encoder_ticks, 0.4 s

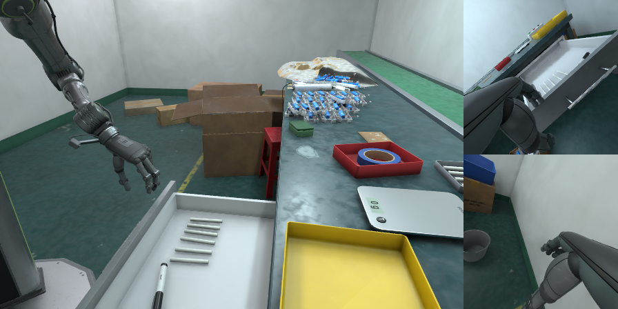R joints 36 15 99 11 -97 12, 728 -266 883, 0 0 -100, 100 0 0, 114, tips 18 -13 147, 25 124 148, 5 125 149, -15 125 145, -33 123 122. L joints -56 22 135 -16 -45 53, 158 457 683, 11 10 -99, -81 -57 -15, 70, tips 18 -12 148, 28 -99 149, 7 -99 149, -12 -48 78, -25 -46 71. Torso joints 691. Camera 969 246 1143, -75 51 -41, 57 82 -1
2463,2217,3178,2178,940,2184,114,18,-13,147,25,124,148,5,125,149,-15,125,145,-33,123,122,1412,2293,3586,1866,1533,2648,70,18,-12,148,28,-99,149,7,-99,149,-12,-48,78,-25,-46,71,691

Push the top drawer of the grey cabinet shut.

2463,2217,3178,2178,940,2183,114,18,-13,147,25,124,148,5,125,149,-15,125,145,-33,123,122,1436,2202,3436,1828,1671,2616,70,18,-11,148,28,-99,149,7,-99,149,-12,-48,77,-25,-46,71,691
